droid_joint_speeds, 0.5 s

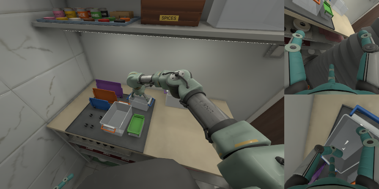R joints 88 4 -117 52 95 -76 -68, 714 -112 98, 42 -26 -87, -74 46 -50, 99, tips 0 22 116, 65 40 148, -63 39 148. L joints -58 25 30 137 -90 67 -118, 182 219 112, 52 -79 -32, -9 -43 90, 142, tips 0 82 147, 71 -41 147, -71 -41 147. Torso joints 459. Base. Camera 107 -12 642, 73 -12 -67, -17 -99 0

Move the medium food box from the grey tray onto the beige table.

[0.03, 0.01, 0.02, 0.02, 0.02, -0.04, 0.00, 0.09, 0.000, 0.000, 0.000, 0.000, 0.000, 0.000, 0.000, 0.000, 0.000, 0.00, 0.00, 0.00, 0.00, 0.00, 0.00, 0.00, 0.00, 0.000, 0.000, 0.000, 0.000, 0.000, 0.000, 0.000, 0.000, 0.000, 0.000, 0.000, 0.000, 0.000]
